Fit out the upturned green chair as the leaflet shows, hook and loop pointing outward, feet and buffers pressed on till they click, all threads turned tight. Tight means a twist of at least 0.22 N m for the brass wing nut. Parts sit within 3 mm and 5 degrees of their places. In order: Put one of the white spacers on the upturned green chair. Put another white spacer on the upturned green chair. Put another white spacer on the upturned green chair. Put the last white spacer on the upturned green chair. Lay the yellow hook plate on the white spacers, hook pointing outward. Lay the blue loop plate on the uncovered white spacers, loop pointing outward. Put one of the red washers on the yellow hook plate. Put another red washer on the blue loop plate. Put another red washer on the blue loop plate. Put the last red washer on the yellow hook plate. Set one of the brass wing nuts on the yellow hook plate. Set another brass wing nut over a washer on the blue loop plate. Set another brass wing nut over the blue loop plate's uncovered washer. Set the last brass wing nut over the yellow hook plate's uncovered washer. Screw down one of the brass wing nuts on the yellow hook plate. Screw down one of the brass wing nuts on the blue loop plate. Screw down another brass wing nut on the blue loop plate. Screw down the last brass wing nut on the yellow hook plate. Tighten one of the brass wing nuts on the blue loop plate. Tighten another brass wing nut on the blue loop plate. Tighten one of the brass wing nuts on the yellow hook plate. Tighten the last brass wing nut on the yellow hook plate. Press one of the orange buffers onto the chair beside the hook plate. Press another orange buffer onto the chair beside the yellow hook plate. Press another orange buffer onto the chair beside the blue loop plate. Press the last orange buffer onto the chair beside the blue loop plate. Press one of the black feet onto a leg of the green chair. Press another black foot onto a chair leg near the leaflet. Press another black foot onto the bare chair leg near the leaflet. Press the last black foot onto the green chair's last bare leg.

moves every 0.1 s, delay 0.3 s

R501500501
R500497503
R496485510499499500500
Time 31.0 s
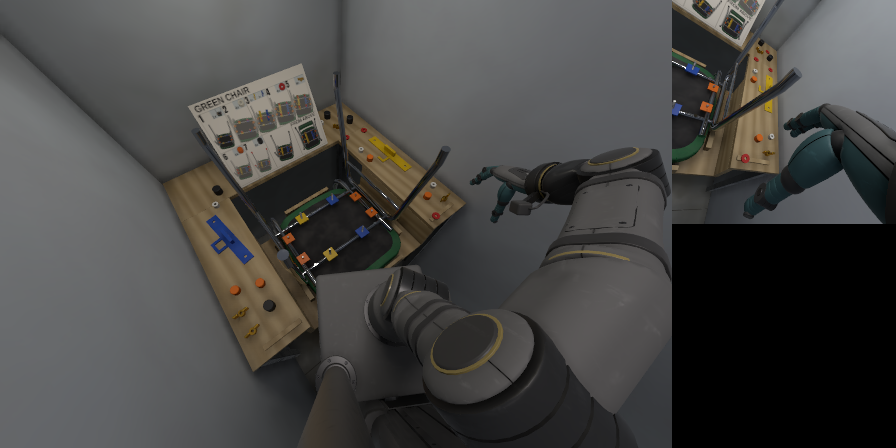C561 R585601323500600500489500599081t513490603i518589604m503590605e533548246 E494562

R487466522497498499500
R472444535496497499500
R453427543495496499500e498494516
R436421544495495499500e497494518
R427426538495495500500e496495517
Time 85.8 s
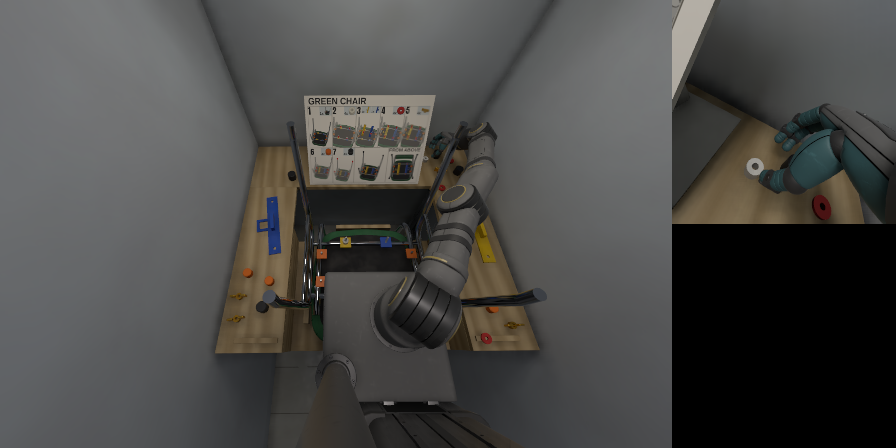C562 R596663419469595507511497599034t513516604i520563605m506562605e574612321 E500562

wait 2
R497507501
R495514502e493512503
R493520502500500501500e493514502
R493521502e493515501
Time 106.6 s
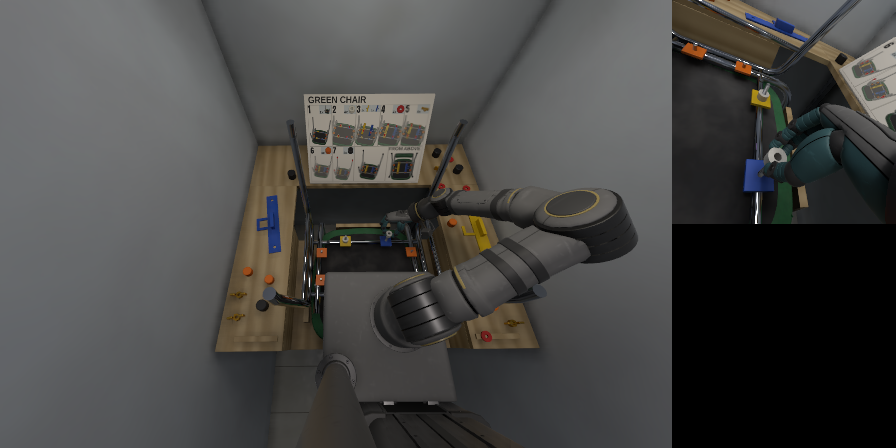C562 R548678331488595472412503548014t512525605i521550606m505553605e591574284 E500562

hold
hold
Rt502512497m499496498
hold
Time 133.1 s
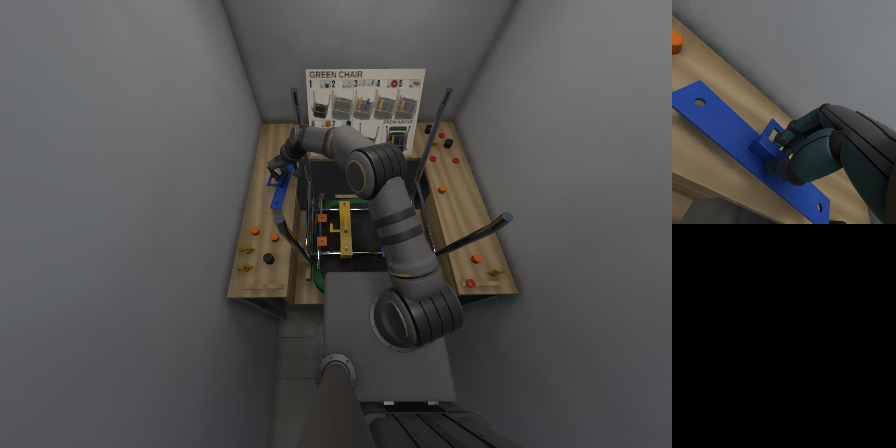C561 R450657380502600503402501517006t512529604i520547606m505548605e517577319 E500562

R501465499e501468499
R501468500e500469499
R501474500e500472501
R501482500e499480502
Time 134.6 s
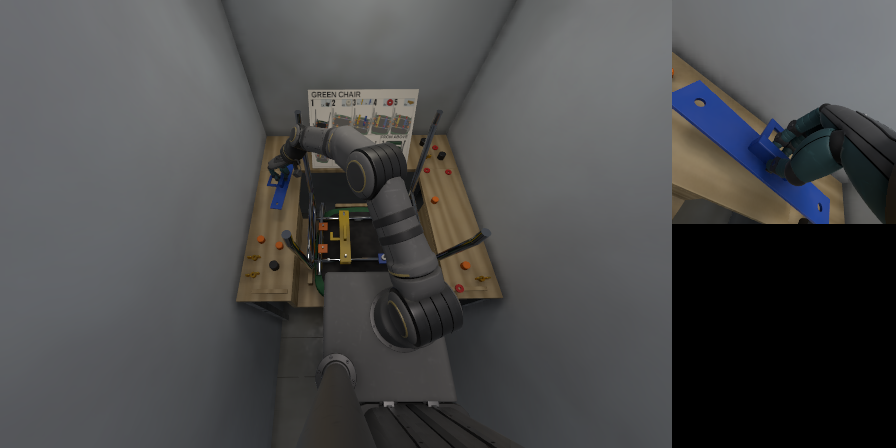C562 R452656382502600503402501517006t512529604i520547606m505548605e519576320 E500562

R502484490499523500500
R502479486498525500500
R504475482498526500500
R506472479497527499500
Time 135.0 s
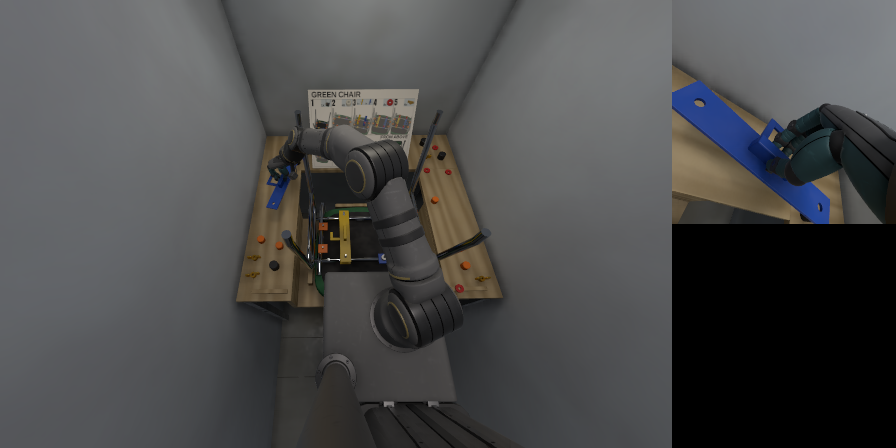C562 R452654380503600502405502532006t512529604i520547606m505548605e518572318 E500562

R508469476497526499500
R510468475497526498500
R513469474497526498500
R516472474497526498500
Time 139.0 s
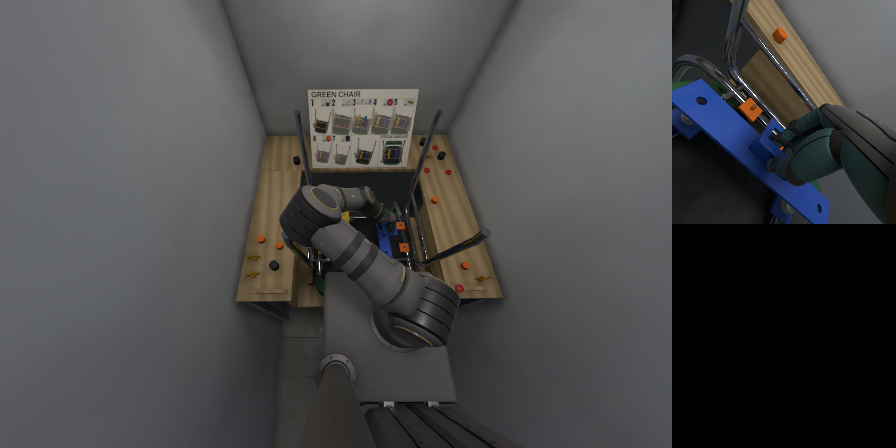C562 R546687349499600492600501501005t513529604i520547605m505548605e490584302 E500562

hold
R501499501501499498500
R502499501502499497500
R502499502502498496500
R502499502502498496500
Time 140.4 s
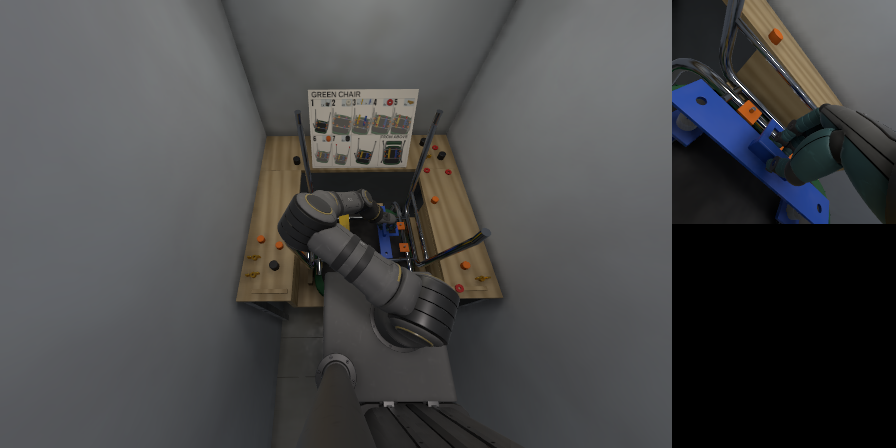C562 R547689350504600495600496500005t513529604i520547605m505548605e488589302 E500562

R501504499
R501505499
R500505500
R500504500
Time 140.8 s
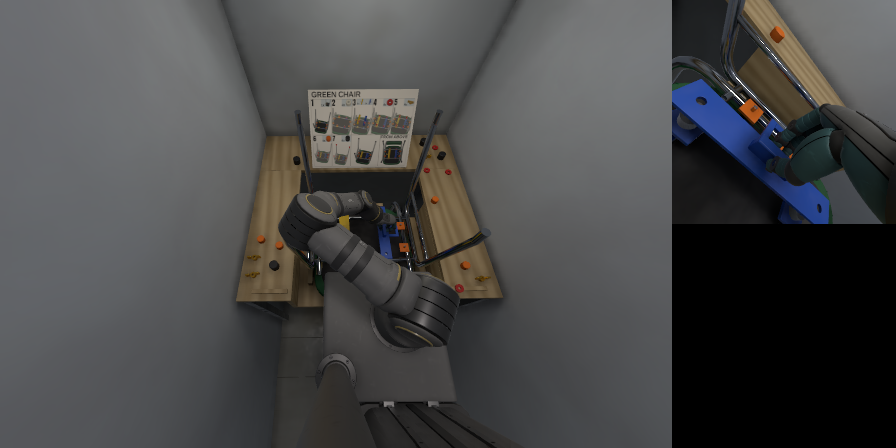C562 R547690350504600495600496500005t513529604i520547605m505548605e488590302 E500562

hold
hold
hold
R501507500
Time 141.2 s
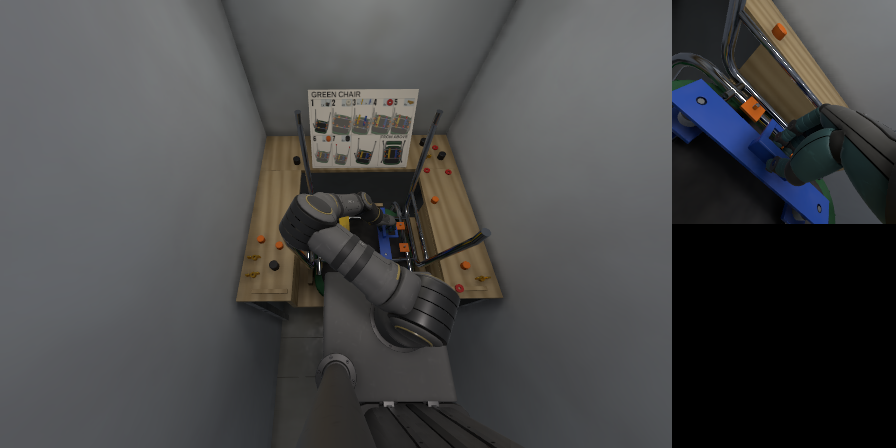C562 R547692349504600495600496500005t513529604i520547605m505548605e488591303 E500562

R501514500
R501515500t506535479i495479489
R501511500t504528486i496484492m499487493
Rt501510497i499494498m500495498
Rt500499500i500501500m501500500
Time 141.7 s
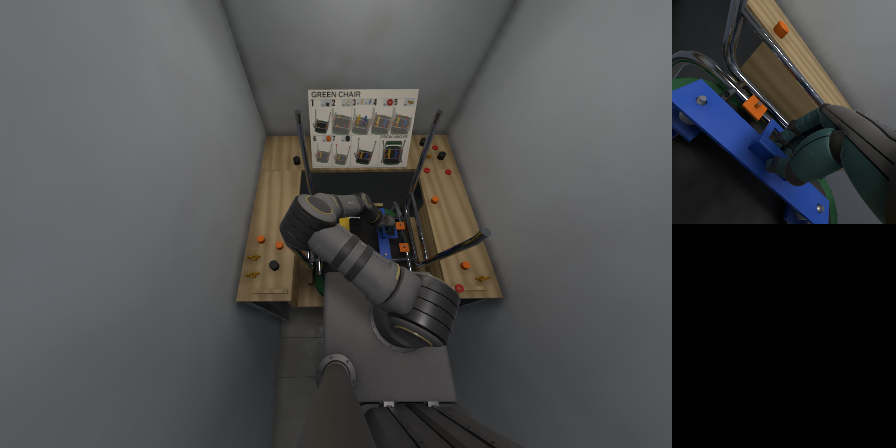C562 R547694349504600495600496500005t513529604i520547605m505548605e488593303 E500562

Ri499502500m503502500
Rt500499500i499502500m501502500
Rt500499500i499502500m500502500
R501500500t500496500i499507500m500506500
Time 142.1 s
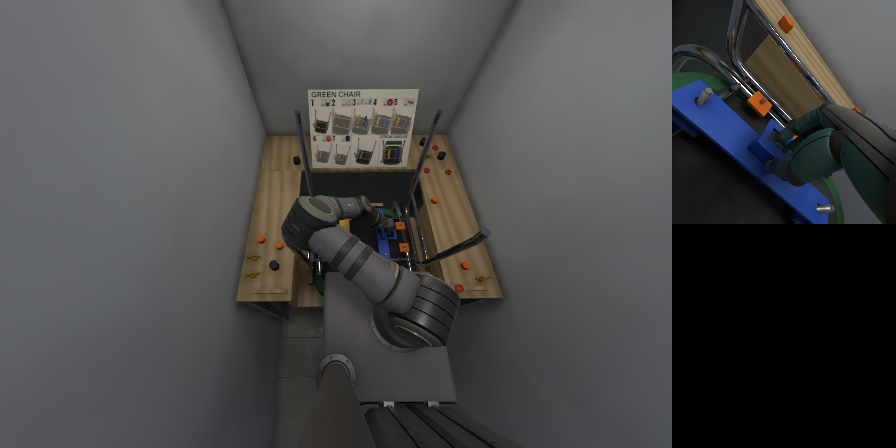C562 R547697349504600495600496500008t513527604i521547606m504548605e488595304 E500562

Rt500492500i500509500m500509500
Rt500494500i500508500
hold
hold
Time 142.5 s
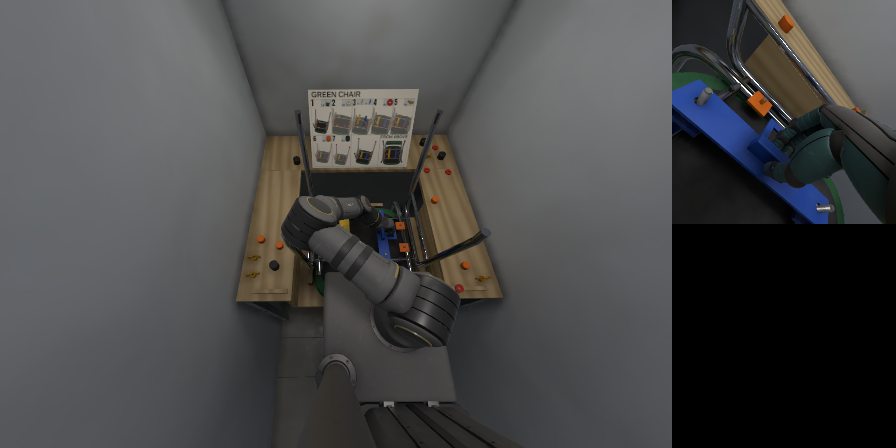C562 R547697349504600495600496500016t513524604i520552606m505553605e488595304 E500562

hold
hold
Rt500501500
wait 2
R503490502500499500500
R508479506500498500500
R517468515500494500500
R527463524499490500500
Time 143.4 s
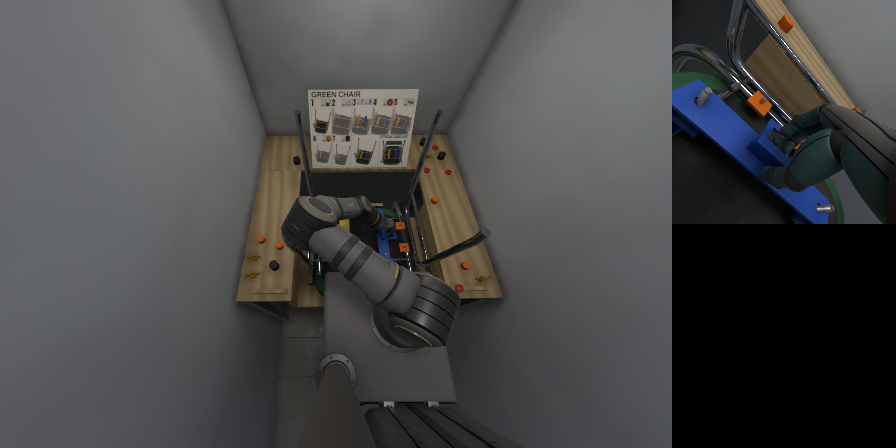C562 R547697349504600495600496500026t513520604i520559606m505559605e488595304 E500562

R538463532498485500500
R545467538498482500500
R551471541498479501500
R555475541498478501500
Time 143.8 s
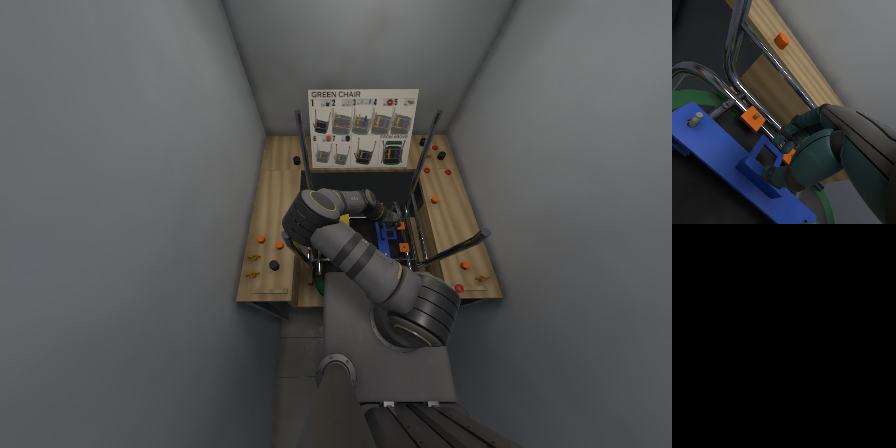C562 R551689353504600495600496505026t513520604i520559606m505559605e490589305 E500562

R557476540499476502500
R558477539499476502500
R558477537500475503500
R559477535501475503500
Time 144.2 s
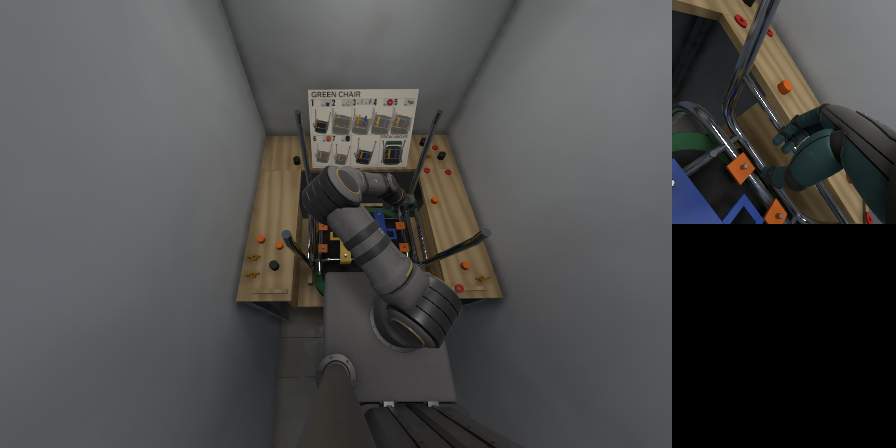C562 R566679365504600493597498526026t513520604i520559606m505559605e501582313 E500562

R558478533501476502500
R557478532502477501500
R555480531502477501500
R554481531503478500500
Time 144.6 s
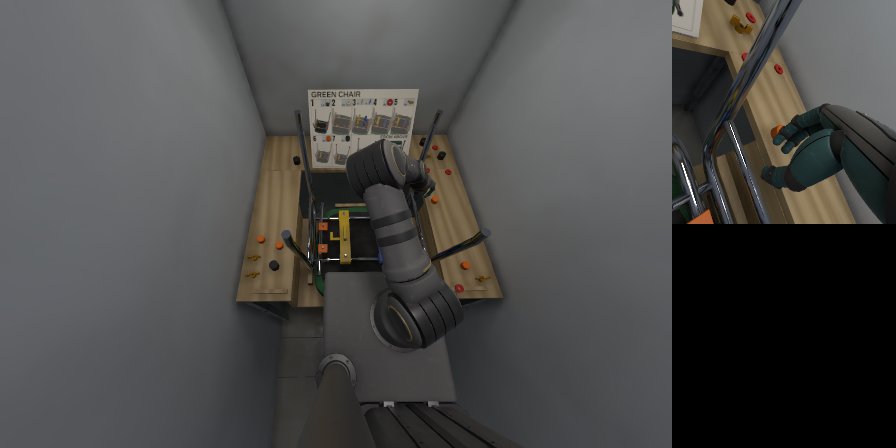C562 R583673377503600493586501551026t513520604i520559606m505559605e522574320 E500562

R554482532503478500500
R554483533504478499500
R552484532504479498500
R547486529504480498500
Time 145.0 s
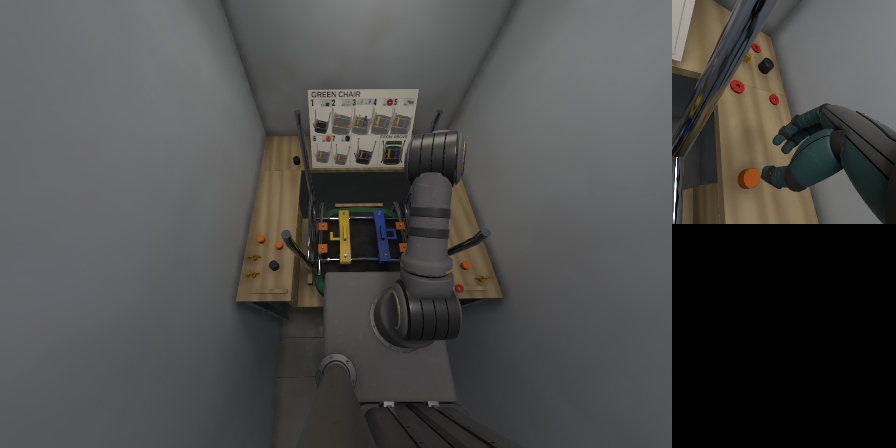C562 R598669386503600494571502570026t513520604i520559606m505559605e543572319 E500562

R536490522503483498500
R525494515502487499500
R514497508
R506498504501496500500
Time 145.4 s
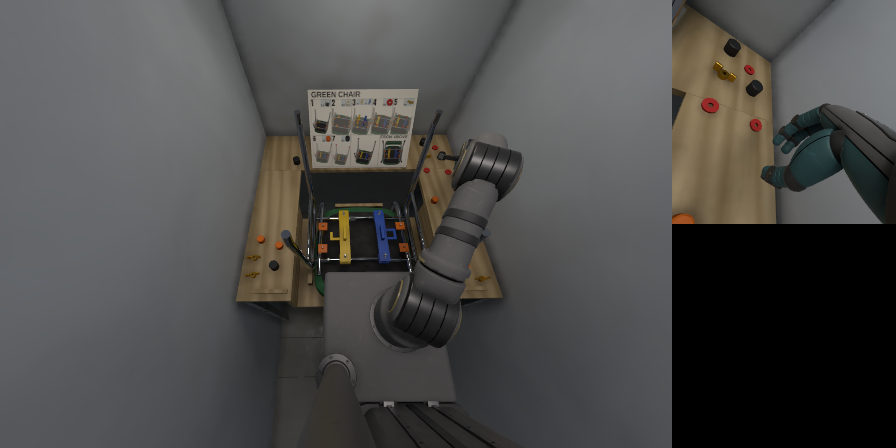C562 R614664396506600499553498585026t513520604i520559606m505559605e565577316 E500562

hold
hold
hold
hold
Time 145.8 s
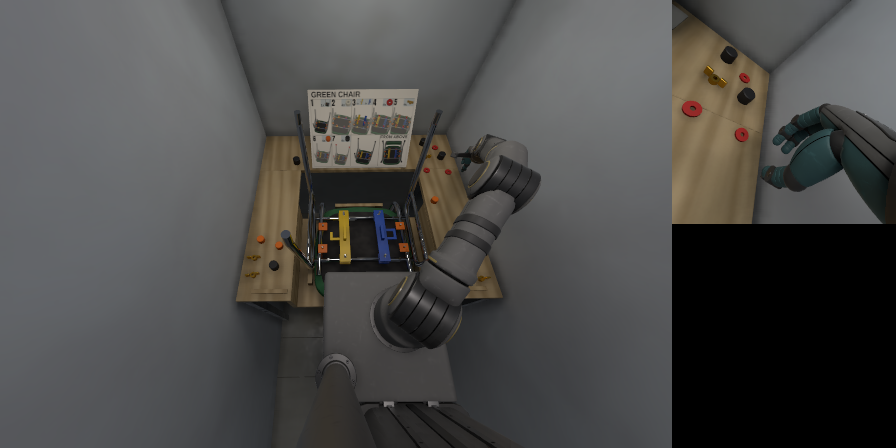C562 R620662400507600501543496590026t513520604i520559606m505559605e573582314 E500562

hold
hold
R499500500
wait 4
Rt500496501i499504501m500496498
Rt500487502i498514502m499486488
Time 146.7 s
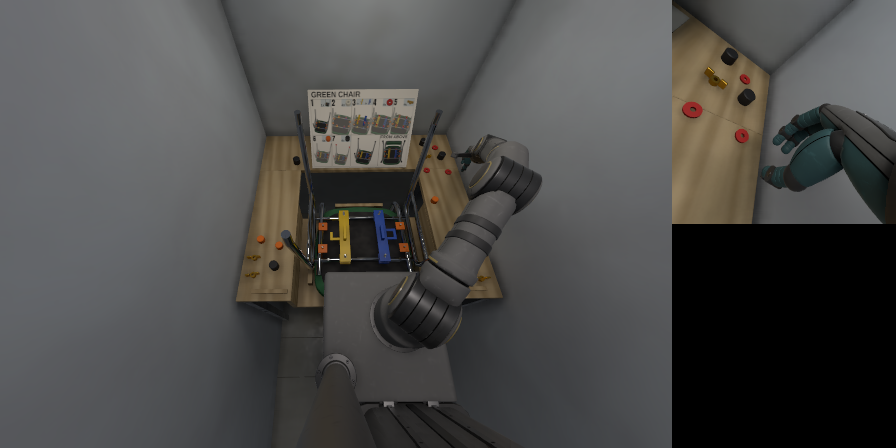C562 R620662400507600501542496591026t513520604i520559606m505559605e573582314 E500562

Rt500477501i497524500m500478472
Rt500474498i496525497m500483467
Rt500480497i495517496m501492473
Ri495509497m501498483
Ri497503499
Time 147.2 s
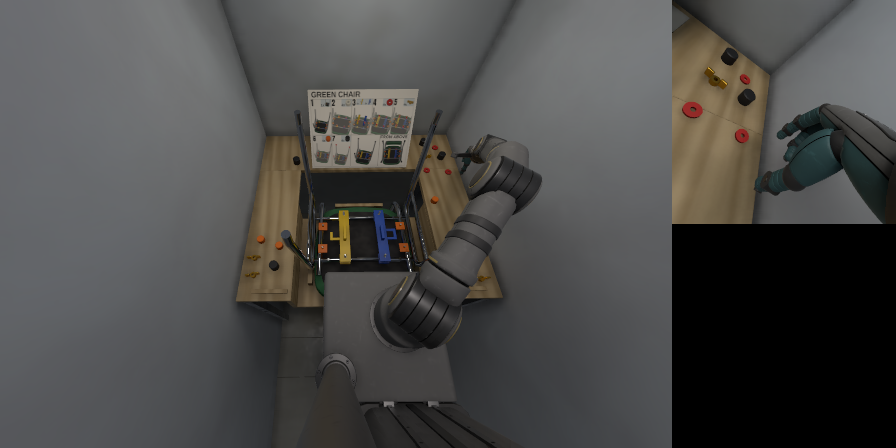C562 R620662400507600501542496591041t513505606i518576607m504541587e573582314 E500562

Rm500500495
Rm500500498
B501500500
B508500500
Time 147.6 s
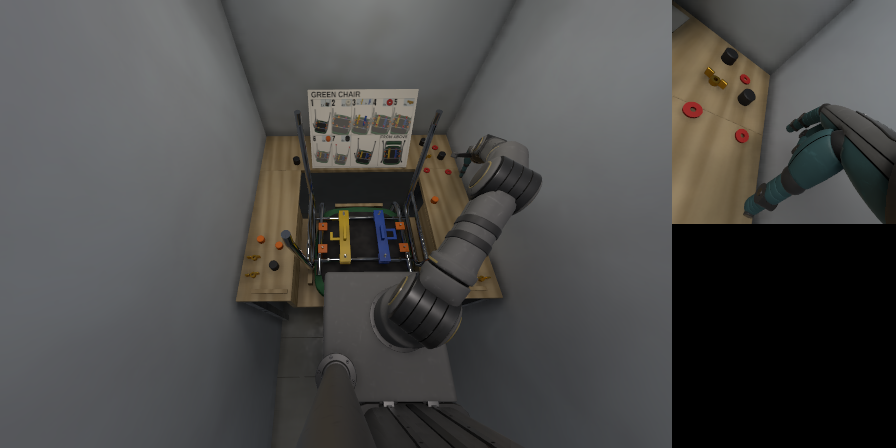C562 R620662400507600501542496591060t513490603i513589604m505537564e573582314 E500562

B520500500
B534500500
B547501500
B556501500
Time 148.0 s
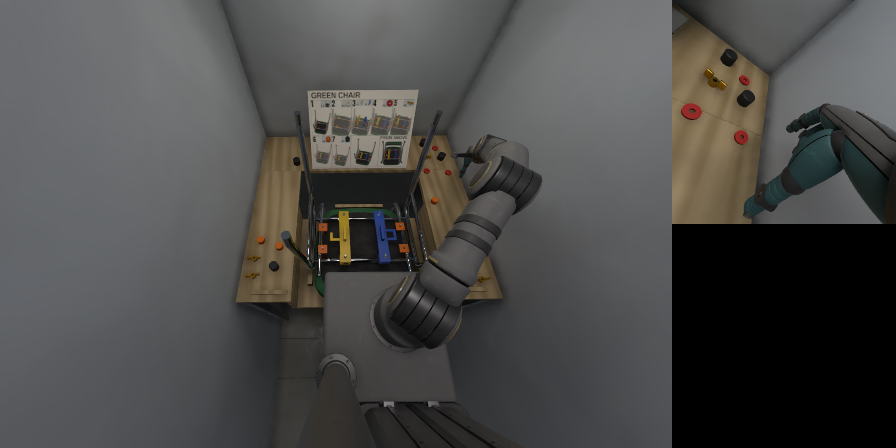C562 R620662402507600502542496591061t513489603i513589604m505537563e573582315 E500562

B561501500
R500500500 B563501500
B561501500
B555500500
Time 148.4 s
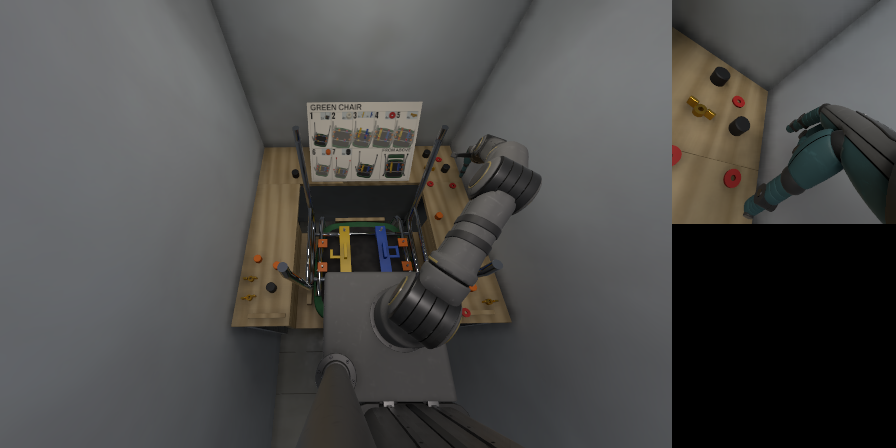C562 R623658405507600501542496591061t513489603i513589604m505537563e577578315 E500562

B545500500
B533500500
B519501500
hold
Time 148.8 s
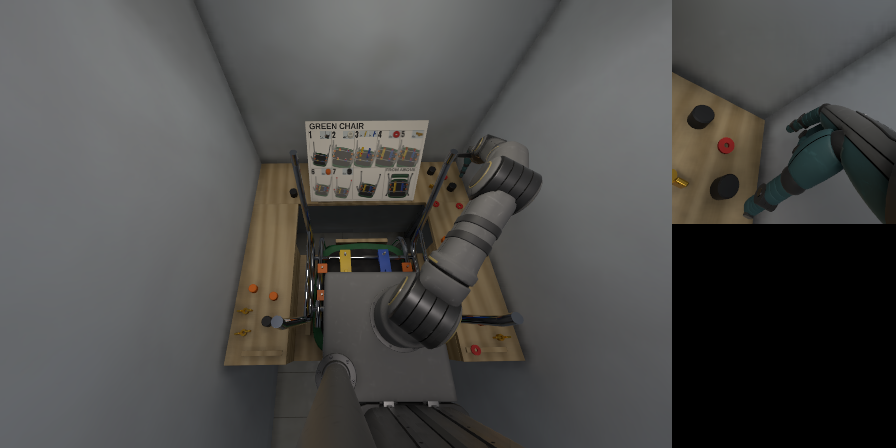C563 R624663398507600501542496591061t513489603i513589604m505537563e577582308 E500562

hold
hold
hold
hold
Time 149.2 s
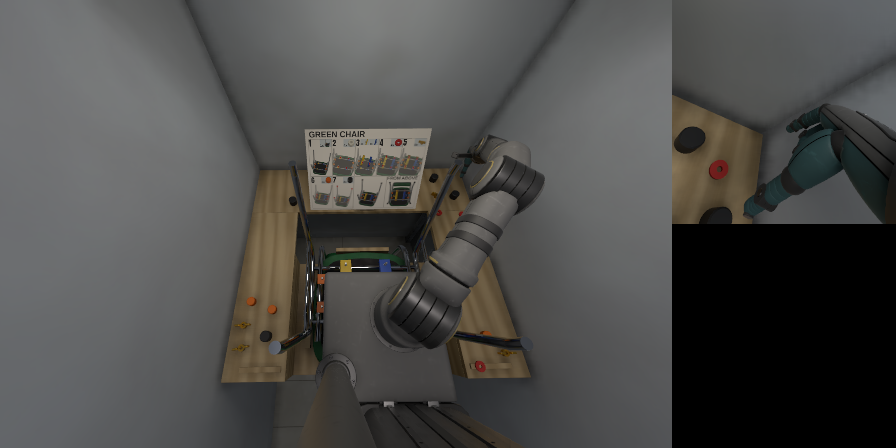C562 R618661396507600501543496590061t513489603i513589604m505537563e571579309 E500562

hold
R499507499500499501500
R497516500499498502500t500502501i500493502
R496529500498497504500t500508501i500487495
R495538501498496505500t500511498i500485490
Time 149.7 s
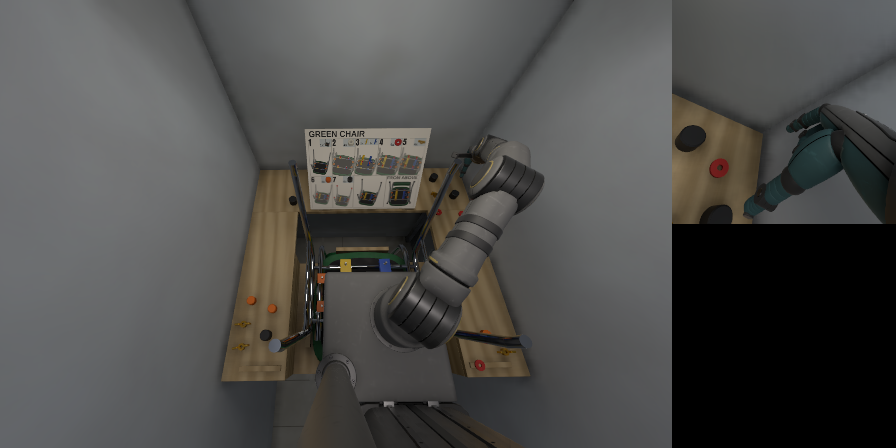C562 R621661399507600501542496590061t513489603i513589604m505537563e574580311 E500562

R494544501498497505500t500512494i500488486
R495544502498497504500i500491490
R495538502i500497496
R497529501t497498492i500496499
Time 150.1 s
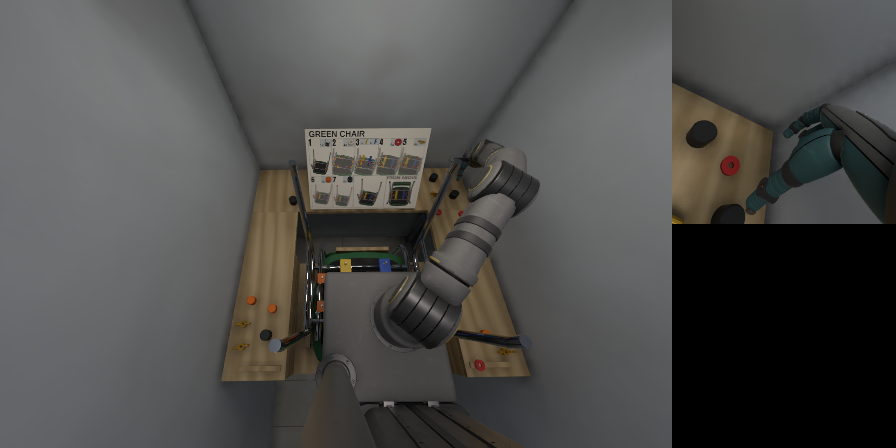C562 R620668399503600500540499592049t512494604i513575601m505537563e577585312 E500562

R498518500
R499509499500500500500t499499488
Rt500506492
Rt500503495
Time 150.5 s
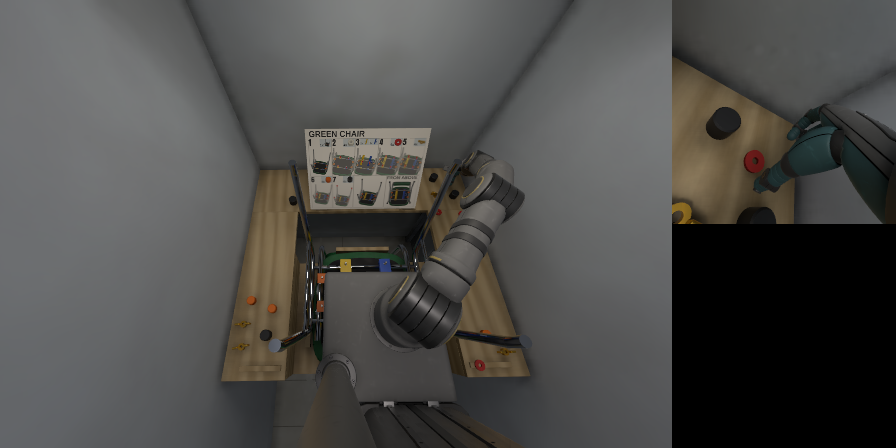C562 R618681400500600498538502593031t514508605i513568592m505537563e578595314 E500562

Rt500503497
Rt500502499
Rt499500500i500497499
Rt500506499i501492498m500500498
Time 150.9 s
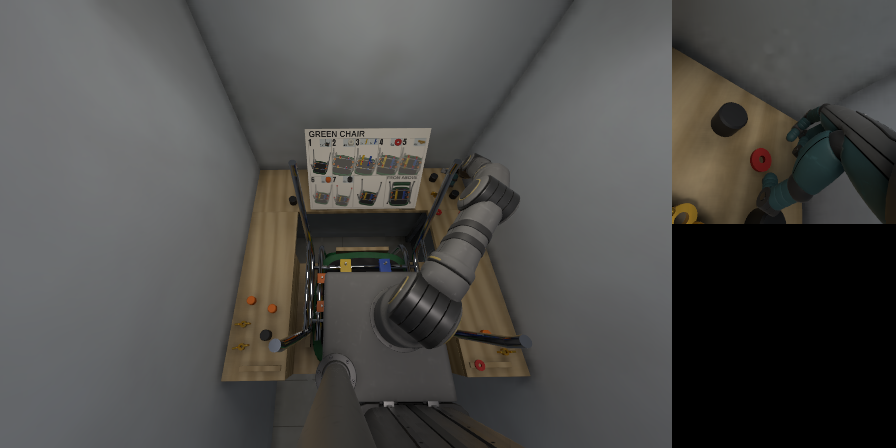C562 R618683400500600498538502593028t513511591i513566591m505537563e578597315 E500562

R500499498t500502500i500499500m500500499
R501499497i500502501m500499500
Rm500500501
Rt500499500
hold
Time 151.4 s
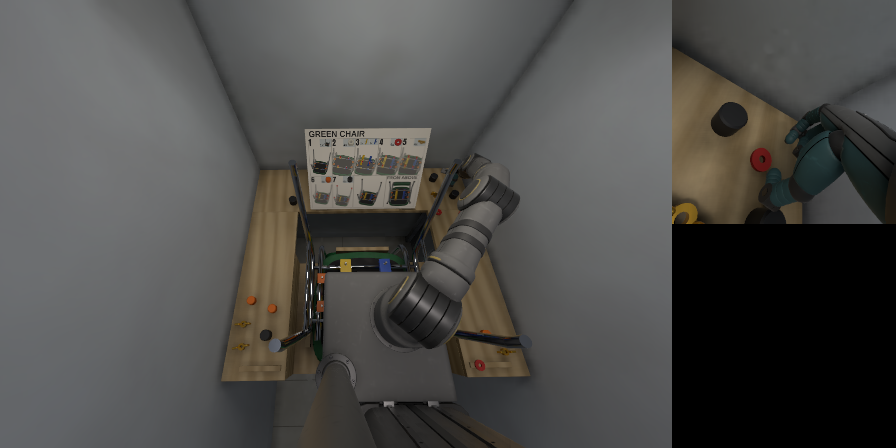C562 R618683400500600498538502593022t513514591i514561591m505537561e578597315 E500562

hold
R498507501500500501500
R497515504
R497521504
R498522502
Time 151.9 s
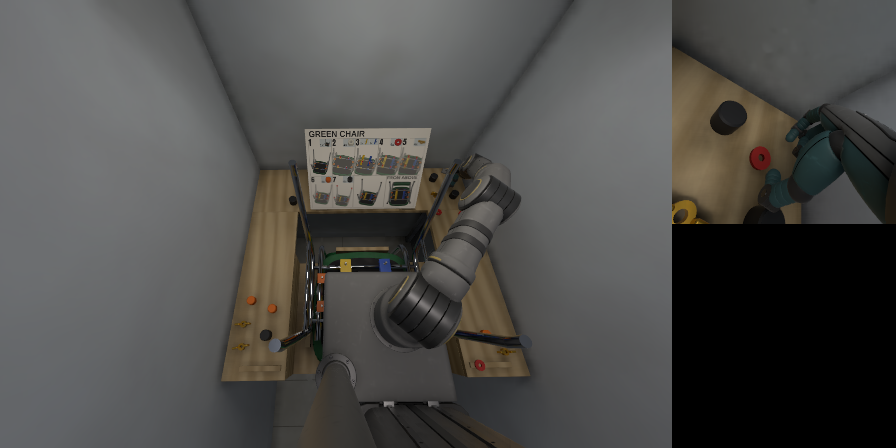C562 R618683400500600498538502593025t513513591i514564592m505537562e578597314 E500562

R499519500
R500515499t500503500i500497500
R500511499t501505500i500495500
hold
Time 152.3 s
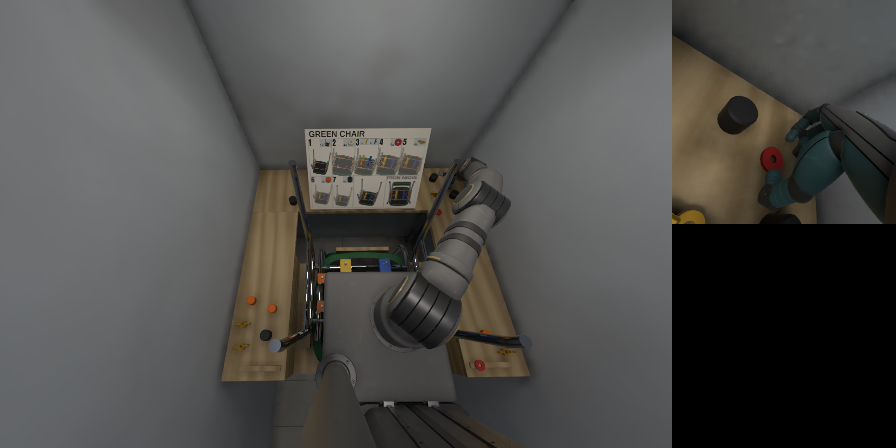C562 R618689401499600497538503593025t513513591i514564592m505537562e578603316 E500562

R499503498i501495500
R499502498i500495500
Rt500501499i501495500
Rt500503500i500495501
